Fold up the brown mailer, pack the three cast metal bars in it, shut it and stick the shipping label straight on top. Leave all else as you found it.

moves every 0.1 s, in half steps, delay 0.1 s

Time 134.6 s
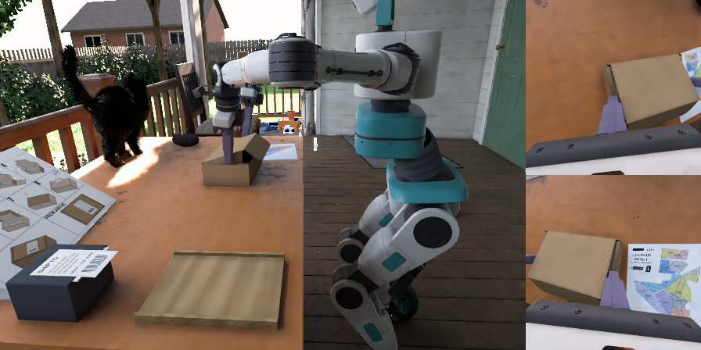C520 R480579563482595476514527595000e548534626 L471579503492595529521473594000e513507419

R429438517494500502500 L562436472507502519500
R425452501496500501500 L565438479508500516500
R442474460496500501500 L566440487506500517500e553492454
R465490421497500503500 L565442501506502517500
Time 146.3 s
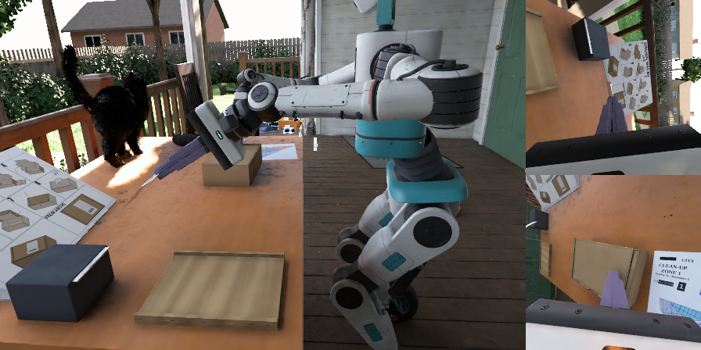C520 R475582552485580442509560580000e550545624 L443558426415552506448415507000e567519386

L518502602500502489500
L521500604499502492500
L521502604499502492500
L520502602498502490500
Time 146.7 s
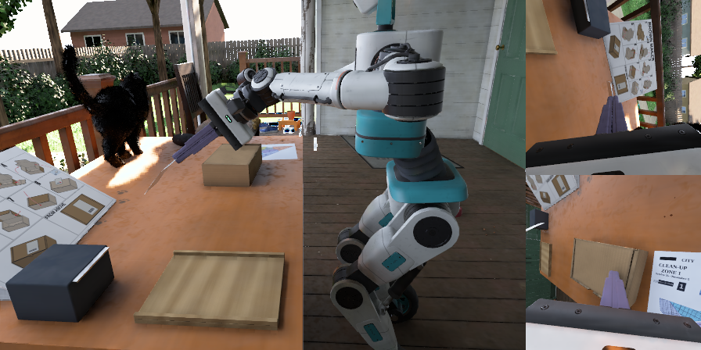C520 R475582552485580442509560579000e550545624 L448558449419558507442419508000e553517389

L520502602498502490500e414474544
L521500604498502490500e412468551
L520500602498502490500e411470564
L522502601498502490500e416472571
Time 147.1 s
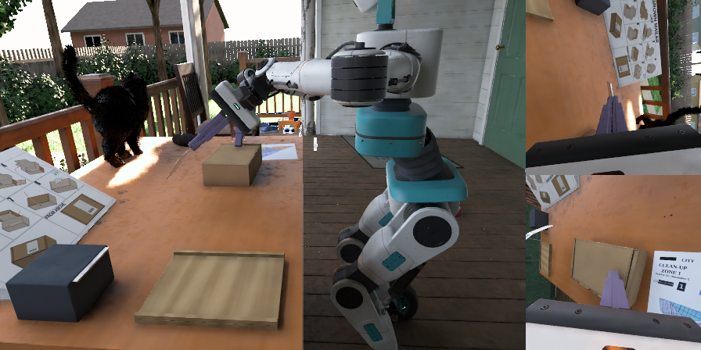C520 R475582552485580442509560580000e550544624 L453558472423563507437423509000e534511398

L524504602499502492500e421470580
L526502601499502492500e428476586
L530504600500502489500e435482593
L532504599500502489500e444478594
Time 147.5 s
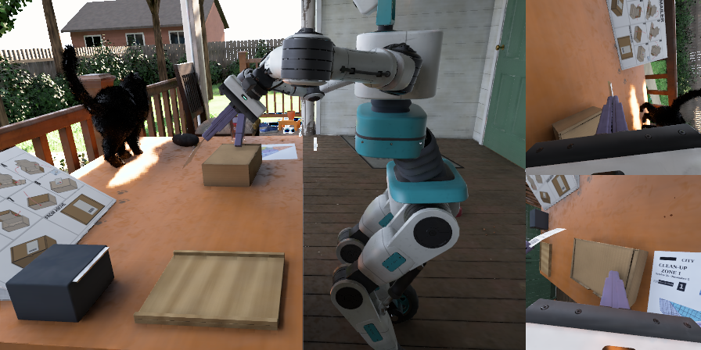C520 R475582552485580442509560579000e550545624 L458558494427568507432427511000e516505415

L532504599499502492500
L532502599499502492500
L532504599498502490500
L531504597499502492500
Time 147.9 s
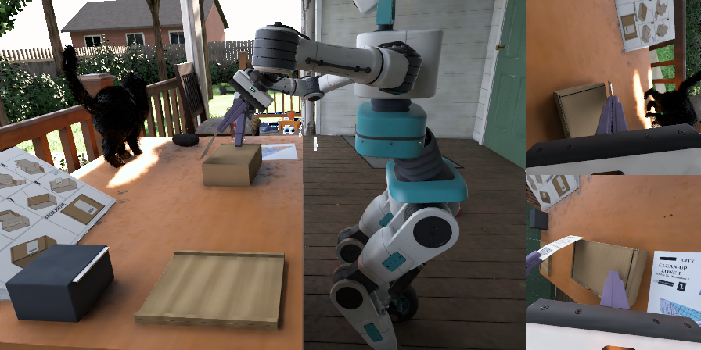C520 R475582552485580442509560580000e550544624 L465558517433573507427432512000e504501437

L520504569500502494500
L506504528
L499502503
hold
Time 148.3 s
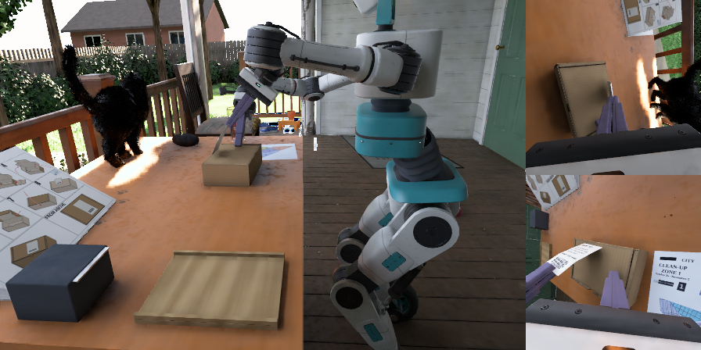C520 R475582552485580442509560579000e550544624 L470558531436577507424436513000e501500453

hold
hold
hold
L496502500
hold
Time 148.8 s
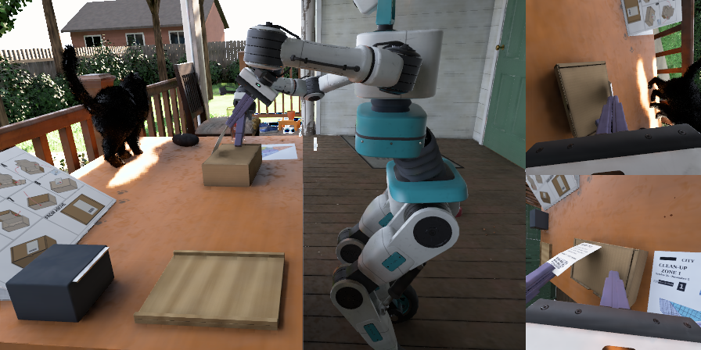C520 R475582552485580442509560579000e550544624 L470558531436577507425436513000e501501452

hold
L498516501
L503530501
L516534498499500498500
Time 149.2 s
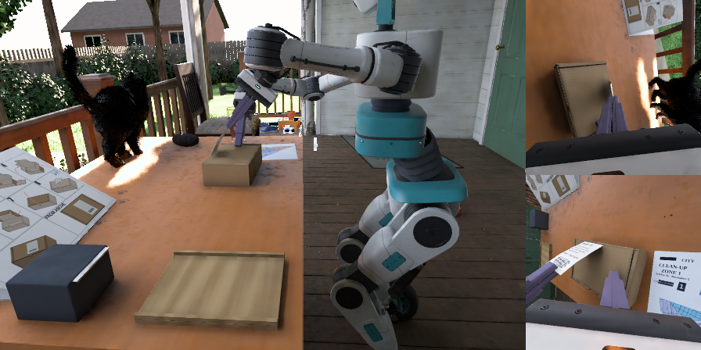C520 R475582552485580442509560579000e550544624 L470561531436577507425436513000e501501452

L528536496500500496500
L530538495500500494500
L526536494499500492500
L522536496498500490500
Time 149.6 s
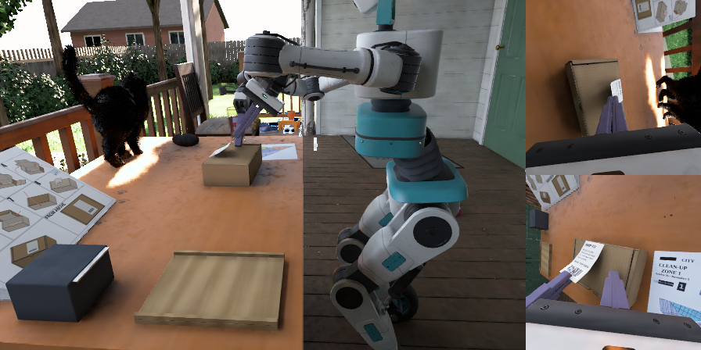C520 R475582552485580442509560579000e550544624 L476568530439579507423438513000e500505453

L518536495498500490500e500508504
L512532498498500494500
L506528500
L504524500
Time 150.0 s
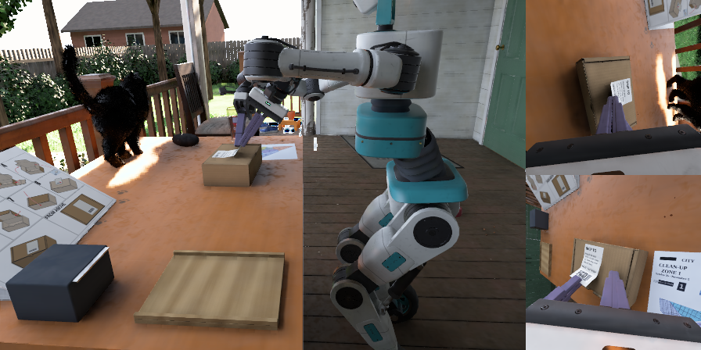C520 R475582552485580442509560579000e550545624 L480575530442581506420442514000e500507454

L503520501
L503512501
L502512499500500496514
hold
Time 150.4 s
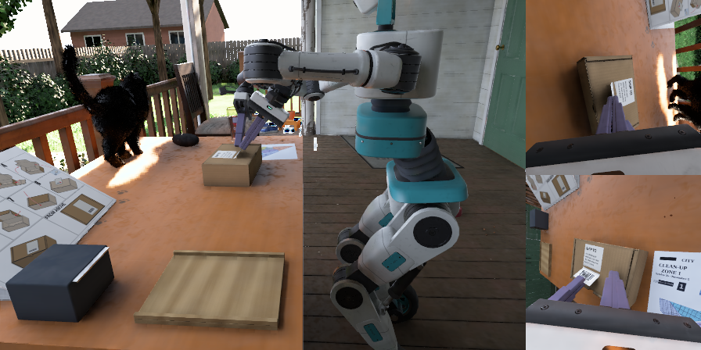C520 R475582552485580442509560580000e550545624 L480577530441581506420441514000e499509454

hold
hold
L498498501
L508488499
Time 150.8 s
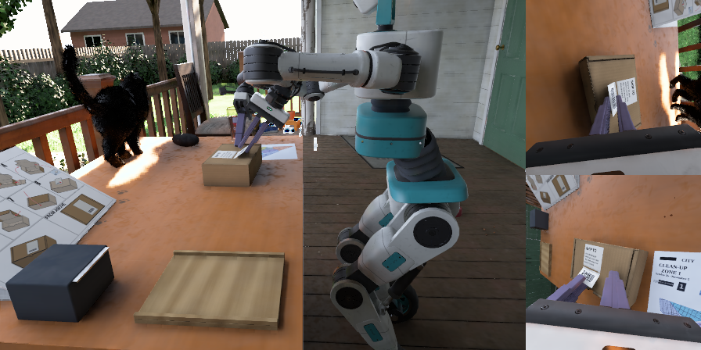C520 R475582552485580442509560579000e550545624 L481578529443582506419442514014e499509454

L518478497
L518472497
L510470498
L503482501
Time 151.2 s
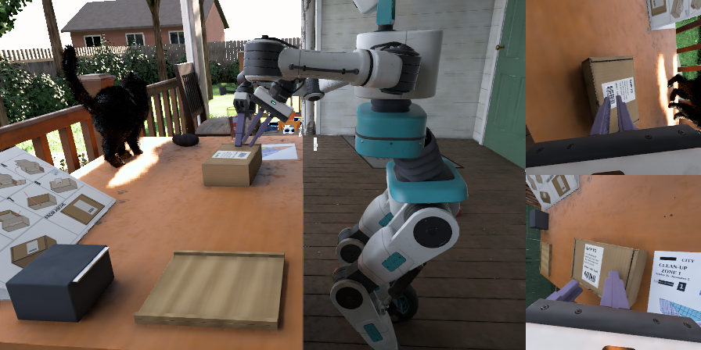C520 R475582552485580442509560579000e550545624 L484573529443582507419442513014e500507454

hold
hold
hold
L459504494499516498486
L422506492500534496500
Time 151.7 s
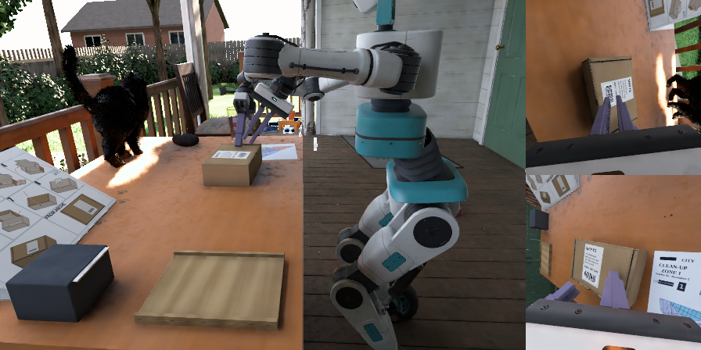C520 R475582552485580442509560579000e550545624 L484571529443582506419443514014e500506454

L409516497500540494500
L412526506500540496500
L413532512502540495500
L419534512502536495500
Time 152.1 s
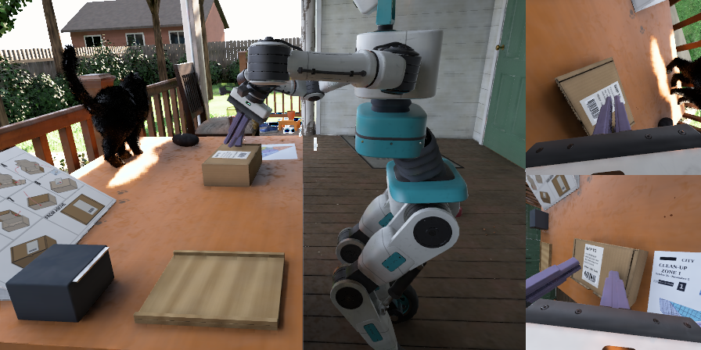C520 R475582552485580442509560579000e550545624 L467574529450584521424446536000e502509440

L452534508502522499500e502512493
L492534501
L530522495
L560514488
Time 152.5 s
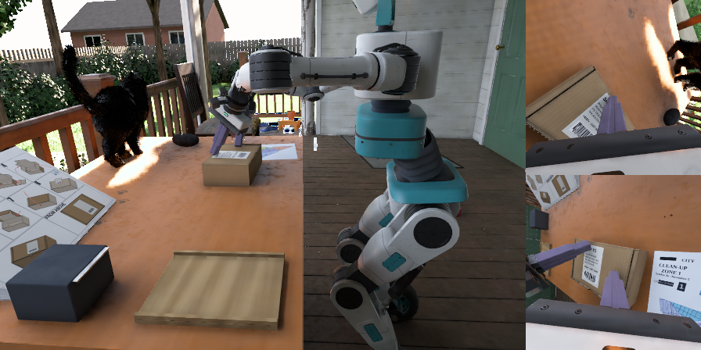C520 R475582552485580442509560579000e550545624 L456581530456585530431447548000e503512438

L578516485
L580516486
L580516486
L576514486
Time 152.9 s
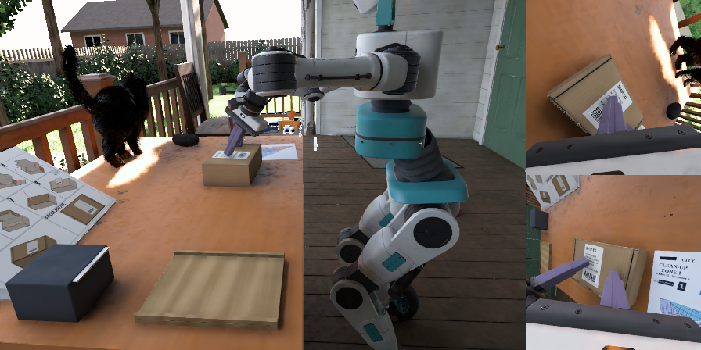C520 R475582552485580442509560579000e550545624 L470581528454584530431445548000e504513433

L553500493
L519488505
L474484521
L441492531e489488528
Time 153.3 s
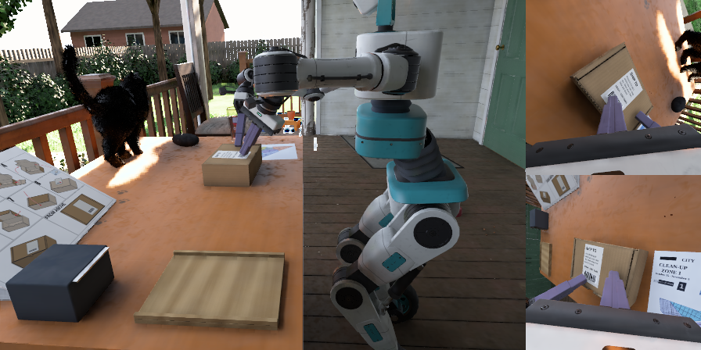C520 R475582552485580442509560579000e550545624 L480580527455584530431446548000e505512432

L429498538e487492537
L427498539e487498539
L429500538e488504541
L432502535e490502540
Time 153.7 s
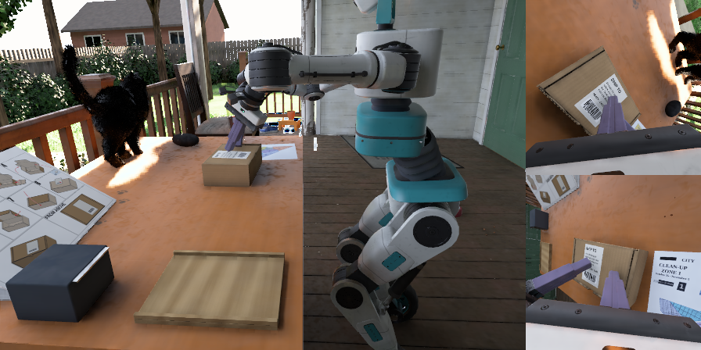C520 R475582552485580442509560579000e550544624 L466579534456585530430447548000e502511440

L461516521e494506524
L493526505e499514503
L529522493
L561516487
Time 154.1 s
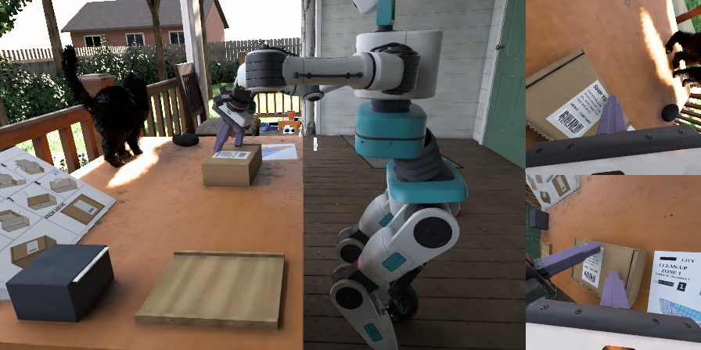C520 R475582552485580442509560579000e550545624 L458581539456584530430447548000e500512446

L580516484
L582516484
L582516484
L578514485
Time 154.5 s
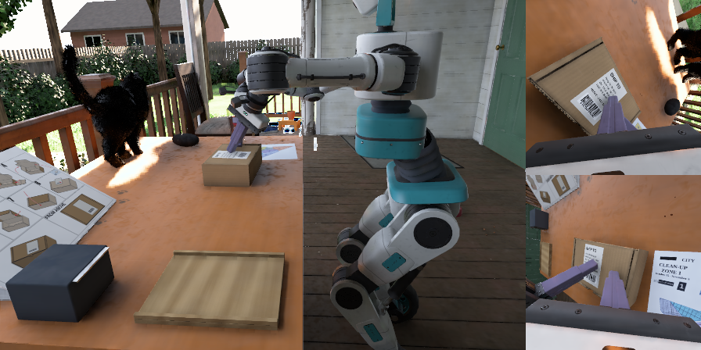C520 R475582551485580441509560579000e550545624 L471581537453583531432444547000e501513442

L553500488
L525488493
L505486496
hold
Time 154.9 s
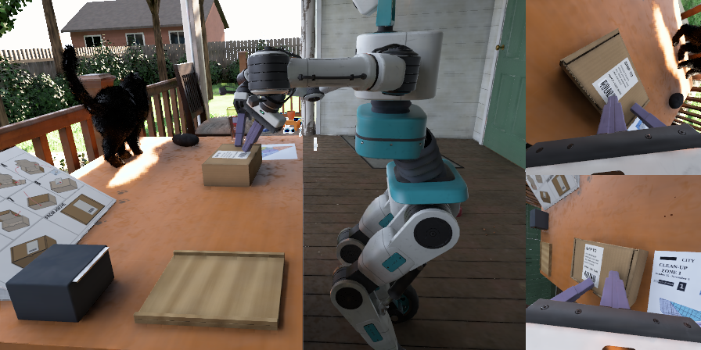C520 R475582552485580441509560579000e550545624 L482580534455584530431445548000e502512440

hold
hold
R503484514 L483476479500510500500e513478463
R508446531503502497540 L469452454498518501540
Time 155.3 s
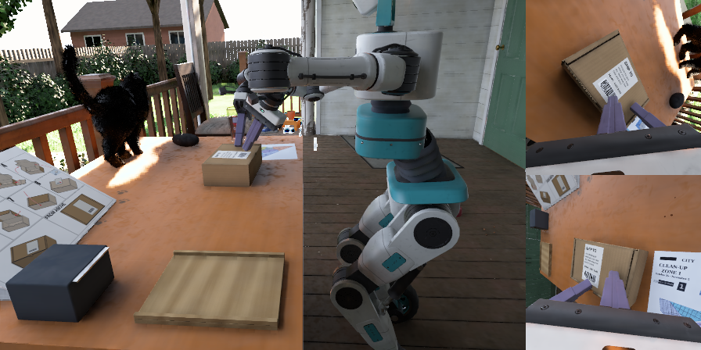C520 R475582552485580442509560579000e550545624 L483579534456585530430447548000e502512440

R515428556502502499540 L465458432496520501540
R525438576500500500540 L464476422497520503540
R527448586500500500540 L460486419499520503540
R525454581500498500537 L459486417499520503540
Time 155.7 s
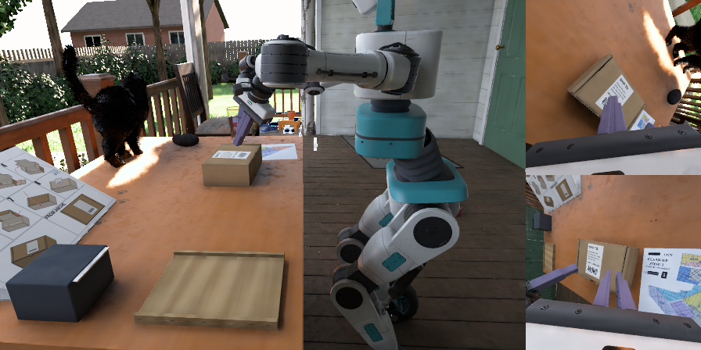C520 R478569563485581443511559580023e553539631 L475571520459584535439446558000e511508422

R515472550 L459484417497520503540
R505492518 L459486417497522503522
L459488417497522503500
L464488424497518503500
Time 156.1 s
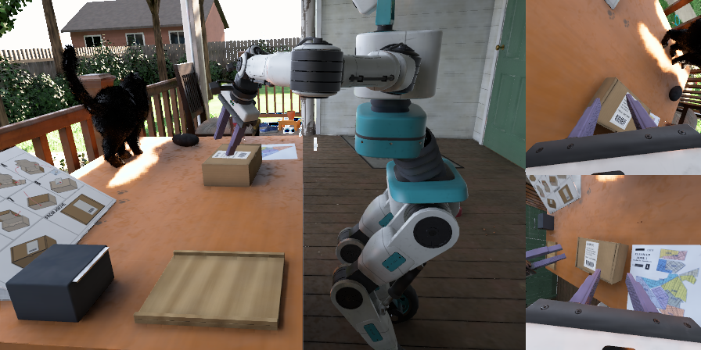C520 R481563575486580442510559580060e557535636 L467568502464584540450446568060e523510407

L478492455498510501500
L492498486498504501500
hold
hold
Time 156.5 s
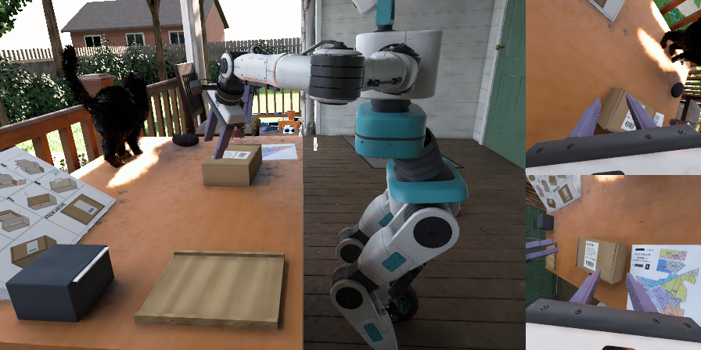C520 R481563575486581442510559580060e557535636 L462566491466584543457446573060e529512402

hold
hold
L503500501
hold
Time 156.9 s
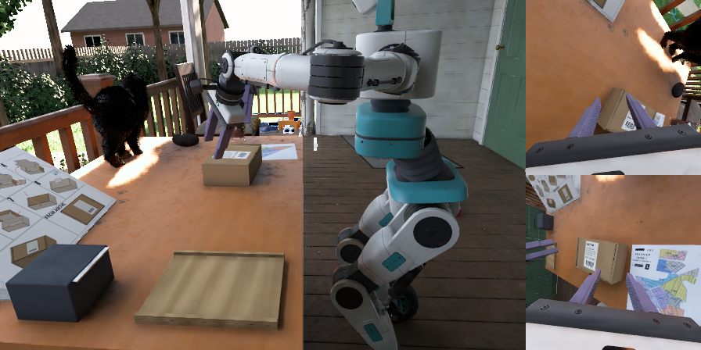C520 R481563575486581442510559580060e557535636 L462566491466584542457446573060e529512402

L502500499
hold
hold
hold
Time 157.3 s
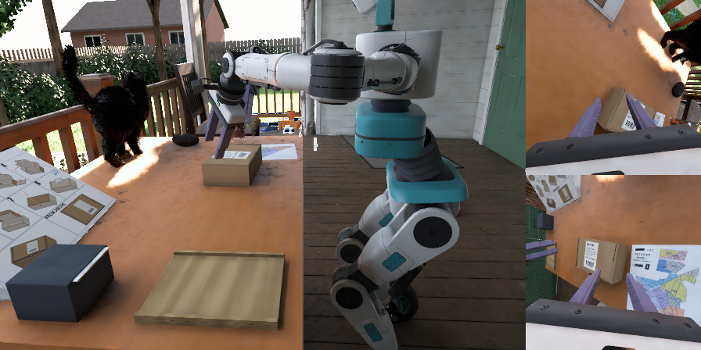C520 R481563575486581442510559580060e557535636 L462566491466584542457446573060e529512402

hold
hold
hold
hold
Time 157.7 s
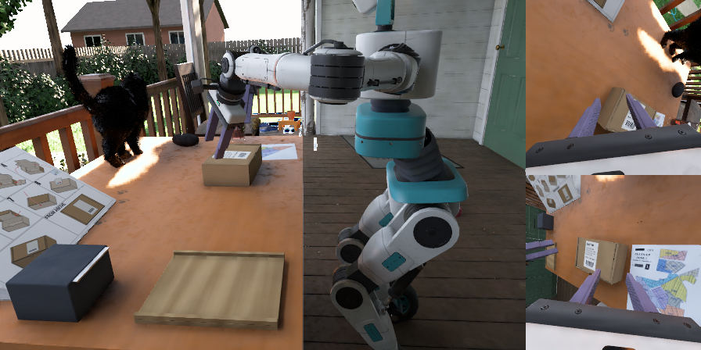C520 R481563575486581442510559580060e557535636 L462566491466584542457446573060e529512402

done
